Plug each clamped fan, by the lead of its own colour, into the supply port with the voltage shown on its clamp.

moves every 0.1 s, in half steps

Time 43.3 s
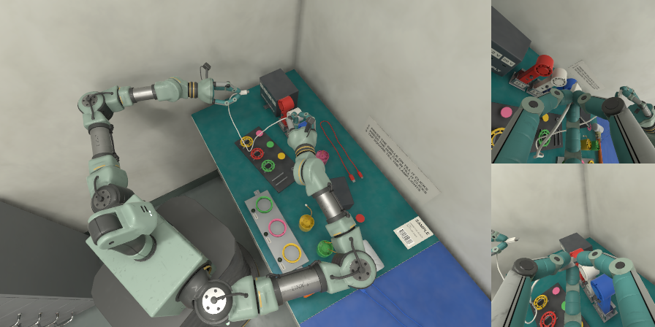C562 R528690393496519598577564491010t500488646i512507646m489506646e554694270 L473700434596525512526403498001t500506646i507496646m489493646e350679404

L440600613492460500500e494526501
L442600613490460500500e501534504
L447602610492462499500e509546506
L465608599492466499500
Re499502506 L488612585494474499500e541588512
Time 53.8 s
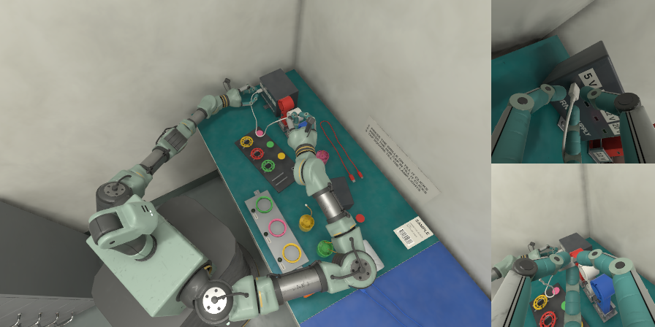C562 R528690393496519598577564491010t500487646i512507646m489505647e554694270 L489758485588519544517402508021t500518646i516491647m484491646e405729398

Rt500506497i496499498m505494497
hold
L495494493
L493488493
L487474491
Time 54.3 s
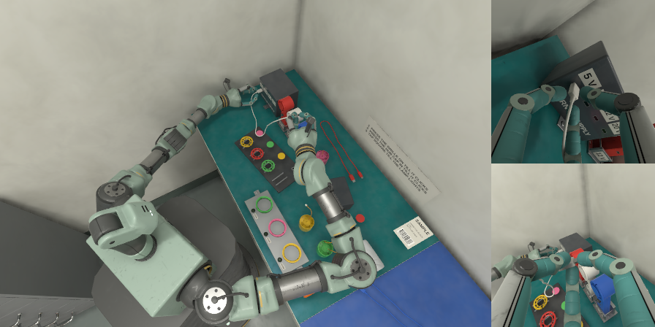C562 R528690393496519598577564491010t500488646i512508646m489505647e554694270 L489758485587519545517402508020t500518646i516491647m484491646e405729398

L480460488
L471450482
L458448474500500502500
Ri497497498m506495496 L442442464497500504500
L423438453497502506500
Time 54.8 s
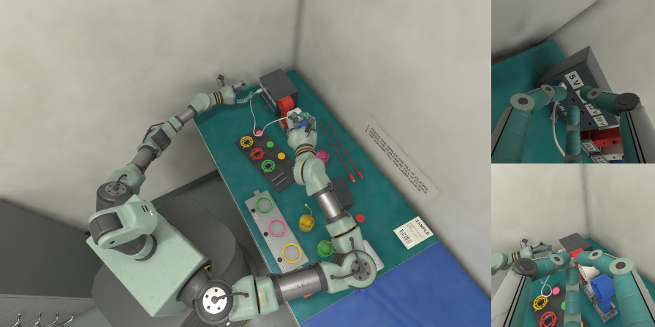C562 R528690393496519598577564491010t500488646i512508645m489505647e554694270 L481748482587521545519402509020t500518646i516491647m484491646e387730401

L412430439495502505500
L419422422494506501500
L452414399492510490500e383400515
L487408384491516482500e419406509
L518402373491518474500
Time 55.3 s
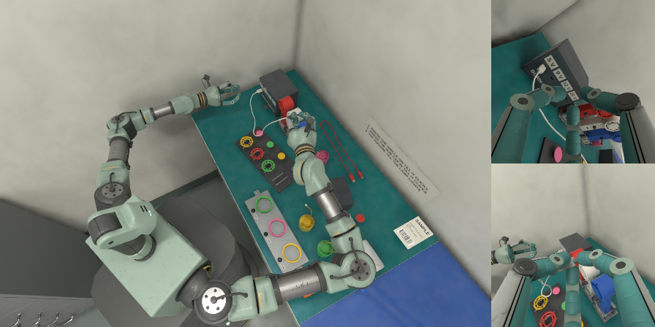C562 R528690393496519598577564491010t500488646i512507645m489505646e554694270 L470732465590518539515402512020t500518646i516491647m484491646e358711405

L533404370491518474500
L537412367492516476500
L536418364494514478500
L533426360495510483500
L531430355497508485500
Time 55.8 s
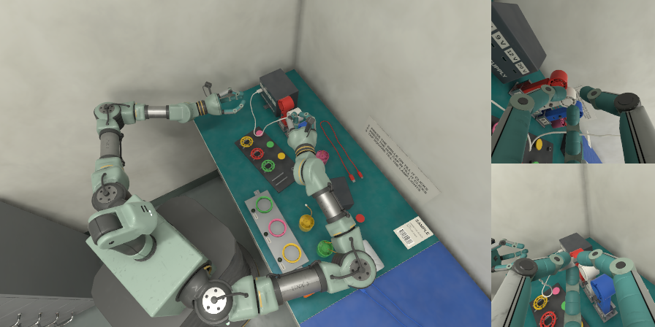C562 R528690393496519598577564491010t500488646i512507645m489505646e554694270 L477715438595505530500401516020t500518646i516491647m484491646e354695406

L530432353496508487500
L532434351496508487500
L533434349496510487500
L533434349496510487500
L532432351498508487500
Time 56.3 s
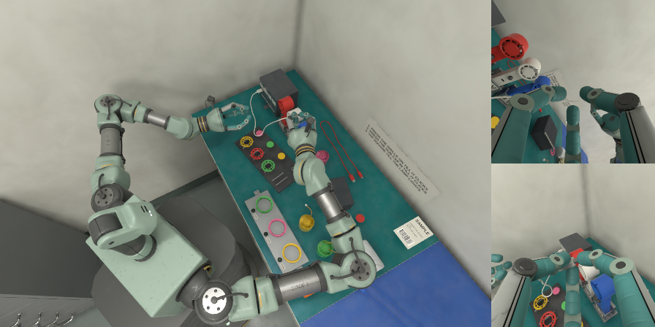C562 R528690393496519598577564491010t500488646i512507645m489505646e554694270 L484702408597497524492402519020t500518646i516491647m484491646e359686408

L535432356498508487500
L545438370498508487500e597472514
L560448397498506489500
L579466446498504491500
L592482487499502496500
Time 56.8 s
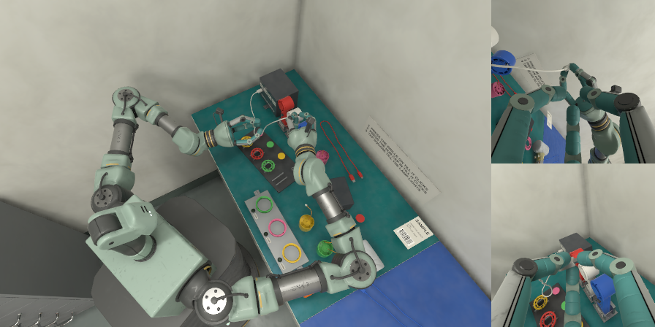C562 R528690393496519598577564491010t500488646i512507645m489505646e554694270 L496691387597490520486403520020t500518646i515491647m484491646e378681410

L587494514
L568498519
L541498512
hold
hold
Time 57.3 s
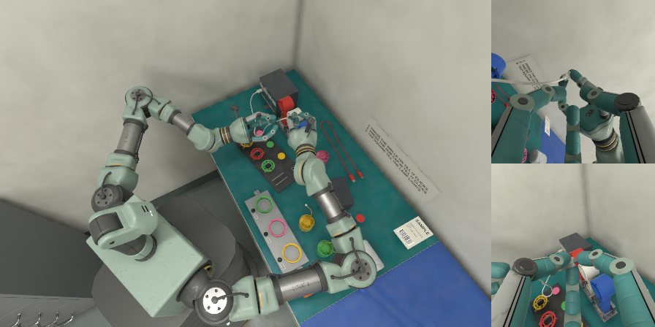C562 R528690393496519598577564491010t500488646i512507645m489505646e554694270 L507691389597490520486403521020t500518646i515491647m484491646e389681410

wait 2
L498498500
hold
L502498500500502498500
L513498507501514496500
L526500515503526494500
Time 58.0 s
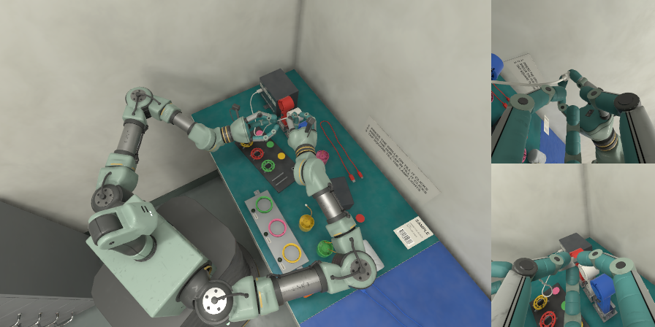C562 R528690393496519598577564491010t500488646i512507645m489505646e554694270 L508691390598488516485403521020t500518646i515491647m484491646e389682410

L536502525505538495500
L538508527505540495500e494572501
L534508525505534497500
L529510518502524498500
L527504509
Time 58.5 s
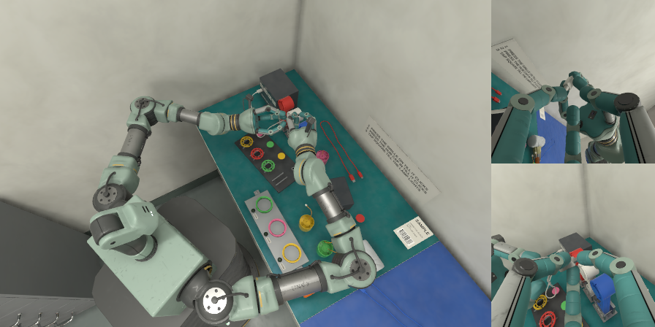C562 R529690393496519598577564491010t500488646i513507645m490506646e554695270 L516692394599485493487403522020t500518646i515491646m484491646e388694410

L524500503i501500500
L517498497
L509496496
hold
hold
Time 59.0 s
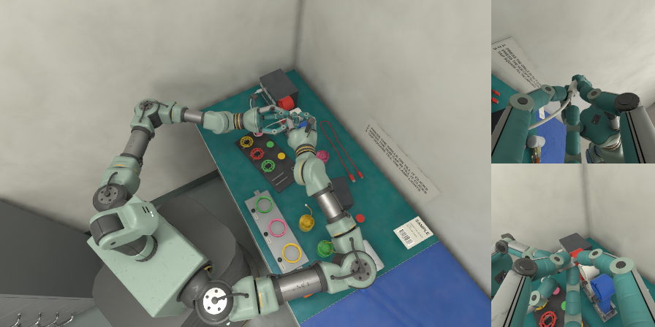C562 R528690393496519598577564491010t500488646i513507645m490506646e554695270 L519693395599485492487403522021t500518646i516491646m484491646e391697410

hold
hold
hold
L496498499
hold
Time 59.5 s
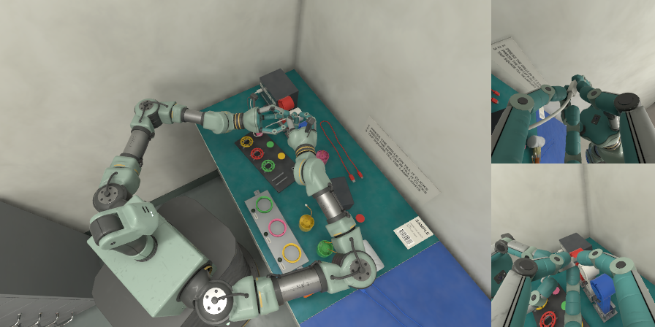C562 R528690393496519598577564491010t500488646i513507645m490506646e554695270 L519693395599485492487403522021t500518646i516491646m484491646e391697410

hold
hold
hold
hold
hold
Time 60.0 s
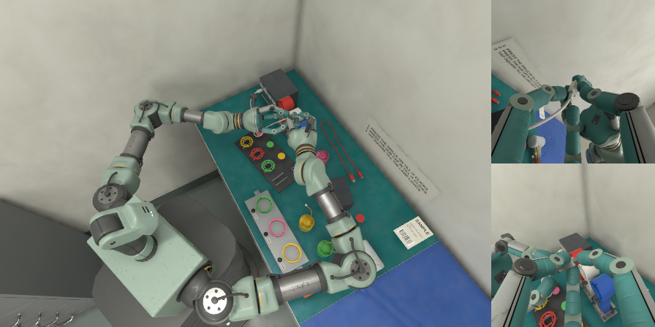C562 R528690393496519598577564491010t500488646i513507645m490506646e554695270 L519693395599485492487403522021t500518646i516491646m484491646e391698410

hold
L504498499
L510500502t500497500i497502500m503502500
Ri495499499m504494497 L510502500t500497499i497502499m503502499
Lt500497500i498501500m502501500
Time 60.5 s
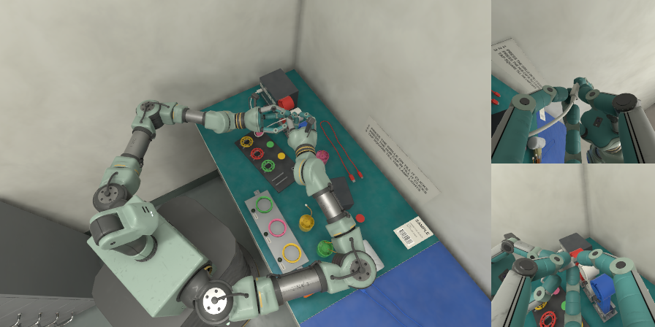C562 R528690393496519598577564491010t500488646i513507646m489506646e554695270 L520693396599485492487403522016t500516646i514492646m486492646e392698410

Lt500498499i497502499m503502499
Lt500495498i494504497m506504497
Lt500499500i499501500m501501500
Lt500497499i497502498m503502498
L498496498i497501499m503501499
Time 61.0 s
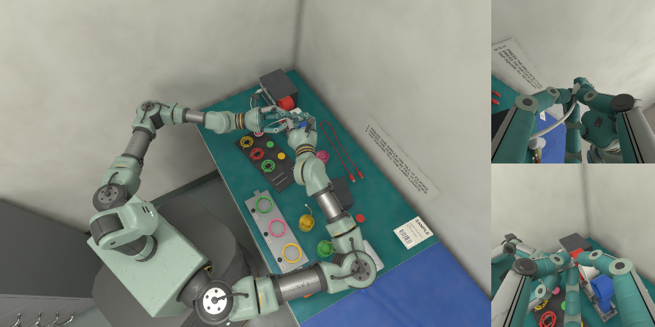C562 R528690393496519598577564491010t500488646i512508646m489505646e554695270 L520694395599485492487403522007t500513645i510495644m490494644e392699410

Ri497497498 Lt500497499i496502498m504502498
hold
Li499501500m501501500
hold
Lt500498499i499501500m502502499
Lt500497499i497502499m504502498
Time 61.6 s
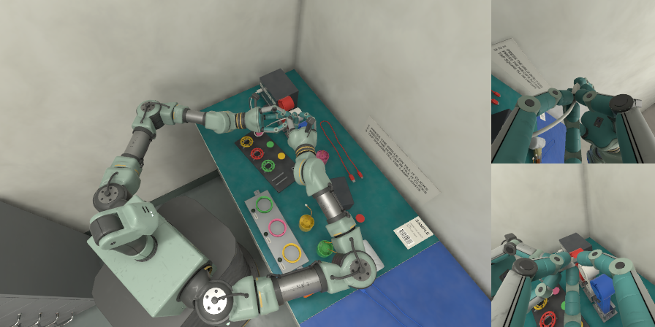C562 R528690393496519598577564491010t500488646i512507646m489505646e554695270 L520693395599485492487403522004t500511645i507496644m491495644e392699410

hold
Rt500503499i498499499m503498499
Rt500499500i500500501m501500500 Lt500496499
Rt500498500i501501500m499501500
Rt500497500i503501500m497501500 Lm504503498
Rt500496499i504502499m496501499
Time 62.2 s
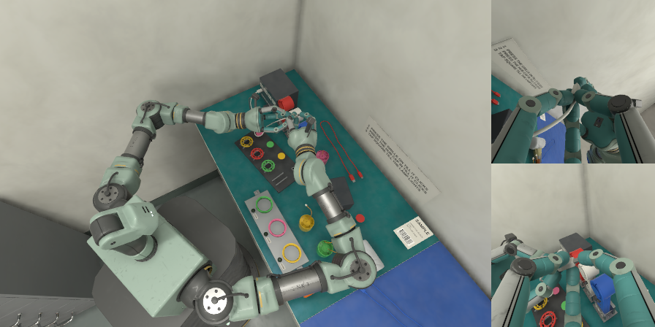C562 R528690393496519598577564491013t500486646i513508646m488507647e554695270 L520693396599485492487403522003t500510645i507496644m492495644e392699410

Rt500492500i507504500m492504500 Li497502498
Ri505503500m493504499
Ri503502501m495504501
Rm498502500
Rt500499500
hold
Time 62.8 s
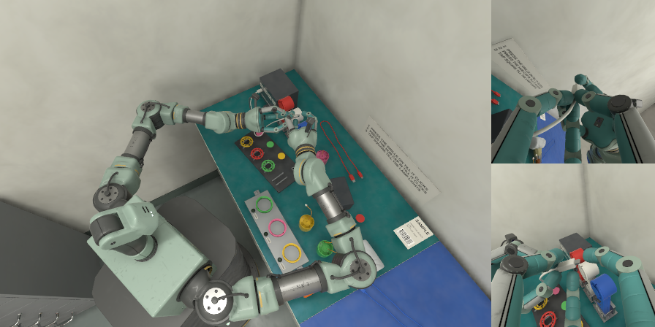C562 R528690393496519598577564491029t500477646i520512647m480511646e554695270 L520693395599485492487403522003t500510645i507496644m492495645e392699410

hold
hold
hold
R496498499
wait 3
R502490478 L481514492502498500500
R507482461 L461530491502494502500
R512468445502496498500 L437554500502482511500
R510460445500488498500 L421564520501466518500
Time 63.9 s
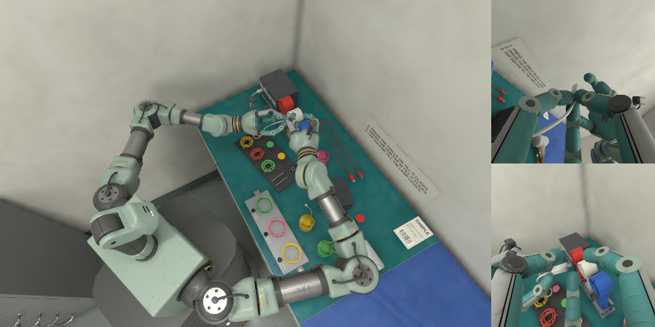C562 R529688388495518598577564492029t500477646i520512647m480511646e555693266 L516698395599487495488403521003t500510645i507496644m492495645e388698410

R503456464500478500500 L409578538501452527500
R496454487500472500500 L405586551502444531500t500495498i496503498m506504497
R493458505500472500500 L406594557502442533500t500494497i495503497
R492462511500474500500 L412600559502444533500i493504496m508505496e485484501
R492474509500482500500e497486516 L442610550501456527500t500494497e511514498
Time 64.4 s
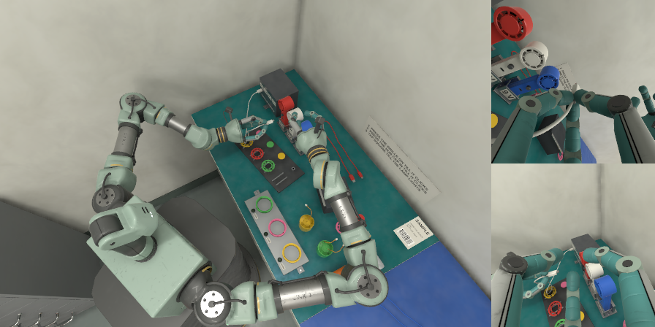C562 R529680385479519596577563505029t500477646i520512647m480511646e555684261 L497716405595506530501402518002t500510645i507496644m492495645e379689411

R493482505 L478620541501470518500e533546498
L512624531e545570496
L530618524t500496498i496502498m505503497
L531596518
L524574511
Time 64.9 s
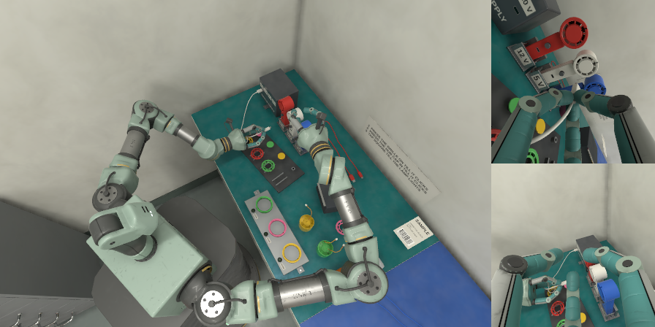C562 R529678386475519595577563508029t500477646i520512647m480511646e555683262 L498741413589514543506402518003t500510645i507496644m492495645e386700410

L515544505
hold
hold
R496498497
hold
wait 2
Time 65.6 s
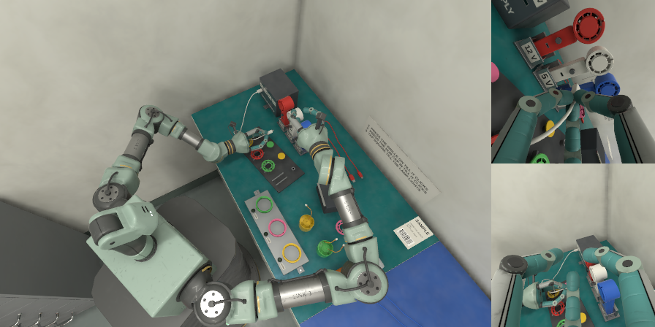C562 R529678386475519595577563508029t500477646i520512647m480511646e555683262 L500747414589514543506402518003t500510645i507496644m492495645e388705409

L517514505502500502500
L535530511504500503500
L554548518506500503500e564528486
L561556520506500503500
L557548519506502503500
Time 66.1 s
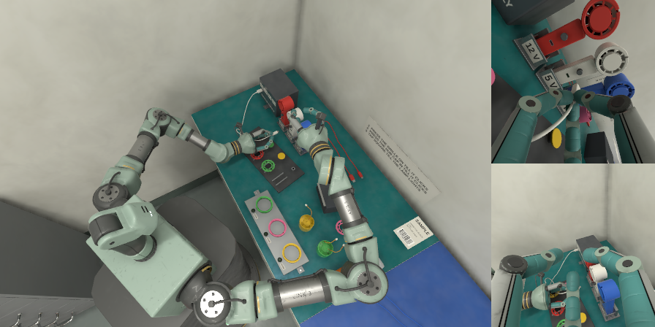C562 R529678386475519595577563508029t500477646i520512647m480511646e555683262 L507753417589514543508402516003t500510645i507496644m492495645e396708407

L546538517
L536520515504500503500
L528512513
L519504508
L509500504500500500500
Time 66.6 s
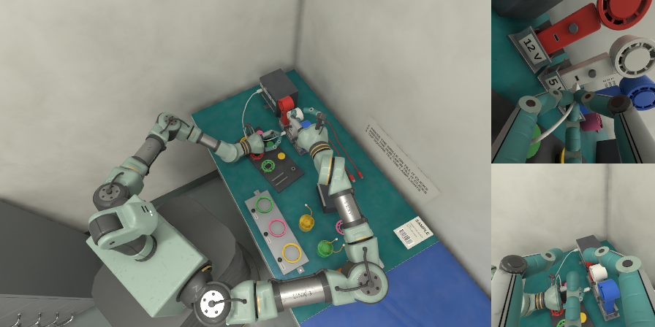C562 R529678386475519595577563508029t500477646i520512647m480511646e555683262 L515759420589515543510401514003t500510645i507496644m492495645e404712405

hold
hold
hold
hold
hold
L500498500
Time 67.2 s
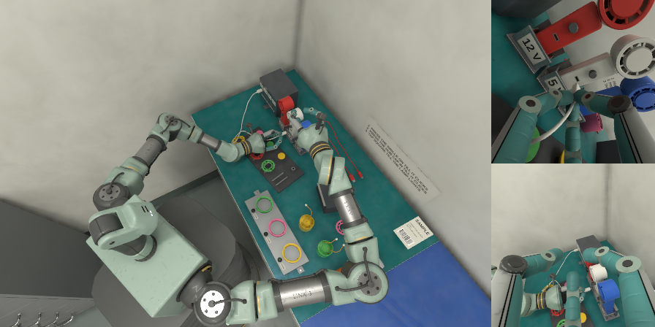C562 R529678386475519595577563508029t500477646i520512647m480511646e555683262 L516759420589515543510401514003t500510645i507496644m492495645e404713405

L504498503498498500500
L507498503
L511498504
L511498504
L509498506
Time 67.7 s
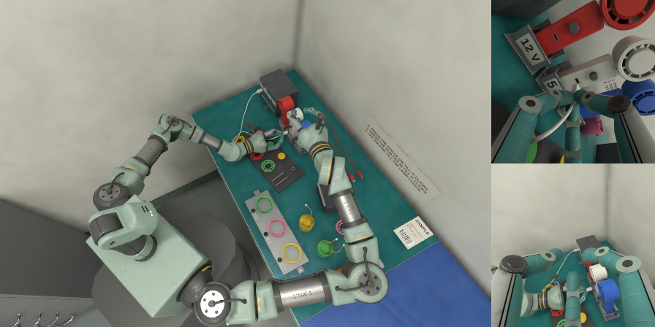C562 R529678386475519595577563508029t500477646i520512647m480511646e555683262 L518759421589515543509402515003t500510645i507496644m492495645e406713404

L507496505
L507496503
L507496503
L507496503
L507496503
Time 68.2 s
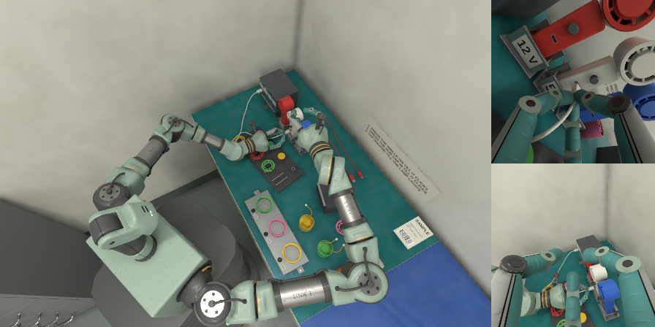C562 R529678386475519595577563508029t500477646i520512647m480511646e555683262 L520759422589515543509402515003t500510645i507496644m492495645e407713404

L508494501
L507492503
L509490504
L511490504t500495498i495504497m506505497
L513490505t500494497i494504496m507505496
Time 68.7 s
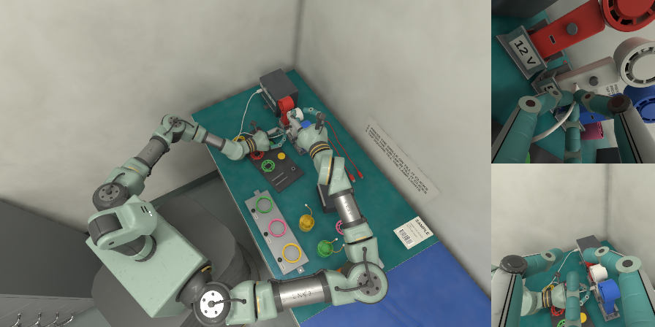C562 R528678386475519595577563508029t500477646i520512647m480511646e555683262 L521759423589515543510402515003t500510645i507495644m492494645e408713403

L515490505i493505496m508506496
L517488505
L517486507e521490496
L517486505e521490496
L519482508e519492495
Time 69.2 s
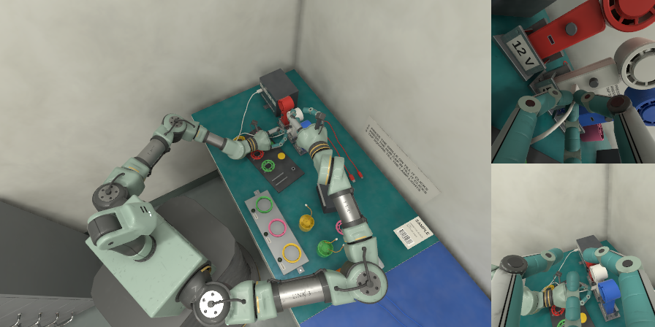C562 R528678386475519595577563508029t500477646i520512647m480511646e555683262 L522759423589516543510402515003t500509645i507495644m492494645e410712403

L523482506
hold
L500498498500500500500
hold
hold
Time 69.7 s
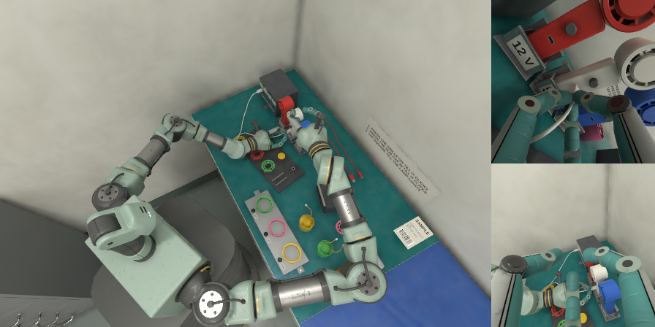C562 R528678386475519595577563508029t500477646i520512647m480511646e555683262 L522759423589517543511402516002t500509645i508495645m493494645e410712403

hold
hold
hold
L500496498
L497498495
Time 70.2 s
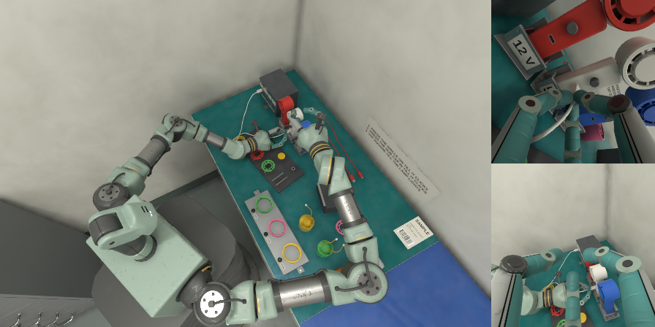C562 R529678386475519595577563508029t500477646i520512647m480511646e555683262 L522759423589517543511402516002t500509645i507496645m493494645e410712403

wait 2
Lt500496499i495503498m504504498
Lm504504497
hold
Lt500495498m505504497
hold
L496496497
L494496497
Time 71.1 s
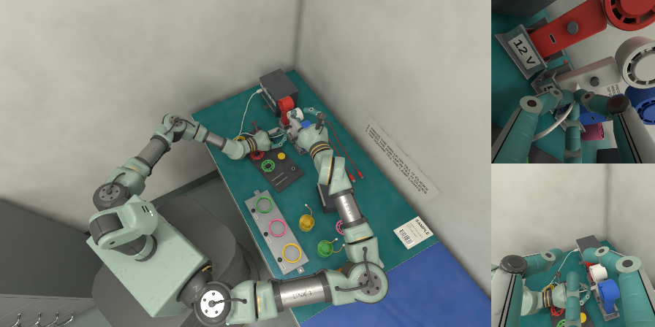C562 R529678386475519595577563508029t500477646i520512647m480511646e555683262 L521759423589517543511402516002t500510646i507496645m493495645e409712403

Lt500494497i493504496m507505496
Lt500493496i492504495m508505495
Lt500492496i491505495m509506495
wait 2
Lt500494496i493504495m507505495
Lt500499499i499500498m501501498
Lt500506500i506496500m494497500
Lt500508501i508495501m492496501
Lt500508501i509495502m492496502
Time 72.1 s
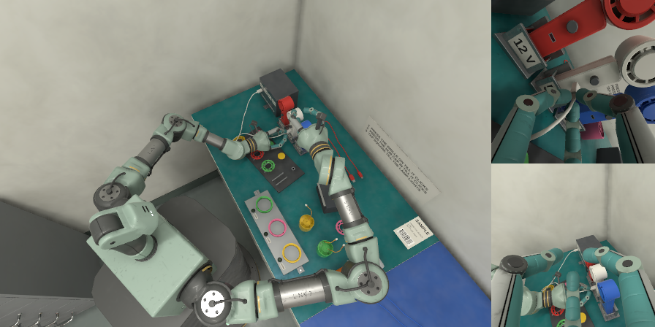C562 R529678386475519595577563508029t500477646i520512647m480511646e555683262 L521759422589517543511402516011t500514646i511494645m489493645e409712403

Lt500504500i505497501m495498501
L498498500t500501500
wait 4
Li499500500
hold
hold
L494488497
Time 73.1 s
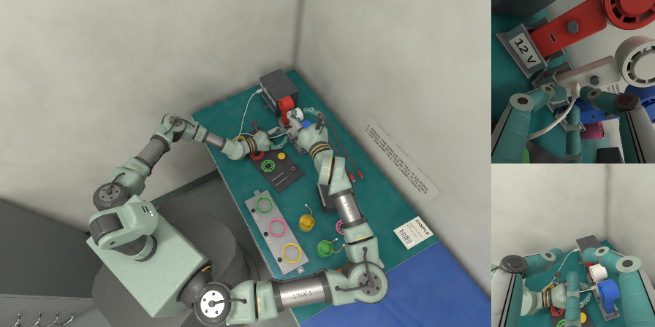C562 R529678386475519595577563508029t500477646i520512647m480511646e555683262 L521759422589517543511402516020t500518647i515491646m484491646e409712403

L489476494
L481460492
L476452489e481460515
L468440488501500504500
L461430482503500507500
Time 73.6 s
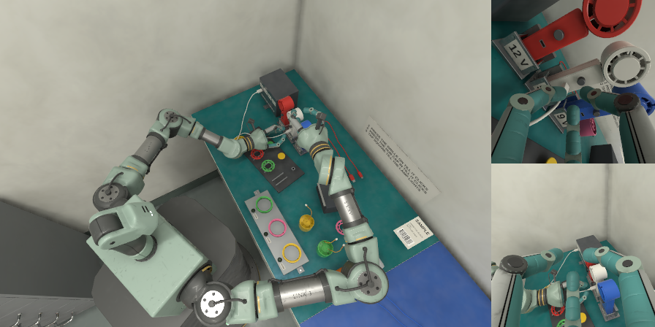C562 R529678386475519595577563508029t500477646i520512647m480511646e555683262 L518753421589517543511402516020t500518647i515491646m484491646e406706406

L447412480504500511500
L434396473505500515500e451388521
L423388465509506516500e438384517
L420388452512518512500e422390512
L418402438517534505500
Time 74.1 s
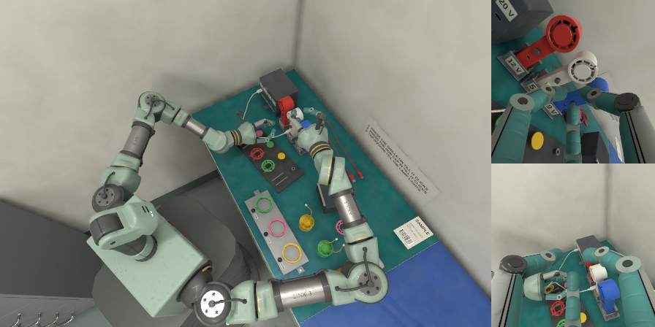C562 R529678386475518595577563508029t500477646i520512647m480511646e555683262 L505733415588523541521403510020t500518647i515491646m484491646e394686410

L421414424520552500500
L423428412525564495500
L424432408526570491500
L428438409526568491500
L432444416524562492500
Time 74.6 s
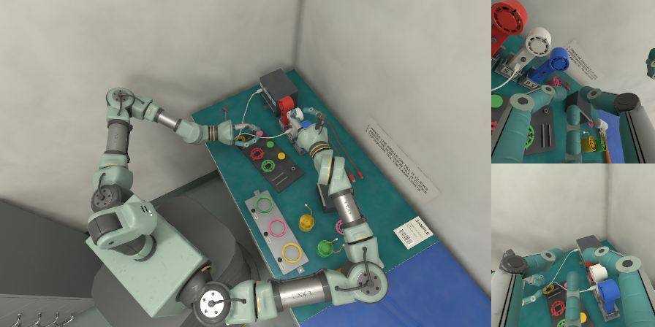C562 R528678386475519595577563508029t500477646i520512647m480511646e555683262 L490718397599516506517402487020t500518647i515491646m484491646e369681410

L444454430520552494500
L456464445515542495500
L470474464511530498500
hold
hold
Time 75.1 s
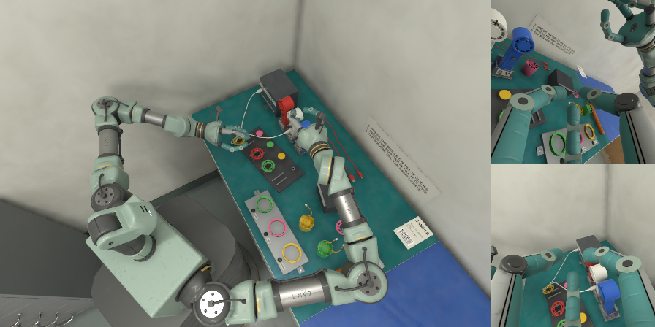C562 R528678386475519595577563508029t500477646i520512647m480511646e555683262 L482711386597514481509404473020t500518647i515491646m484491646e356688407

hold
L499496496500500498500
hold
L499498496
hold
